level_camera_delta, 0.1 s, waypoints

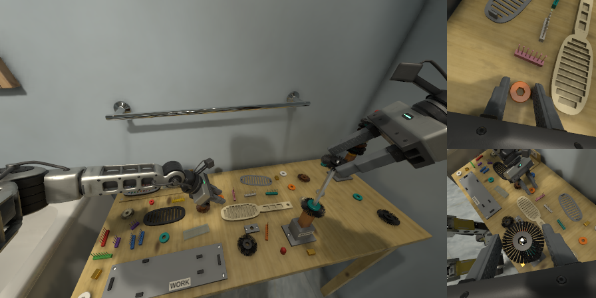R 229 190 237, -64 74 20, 30 0 95, 57. L -13 470 364, 63 75 21, 31 0 -95, 33. Base. Camera 1246, 0 58 82, 100 0 0

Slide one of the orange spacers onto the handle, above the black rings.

R500513500500498500497 L500499500500498500492 B500500500
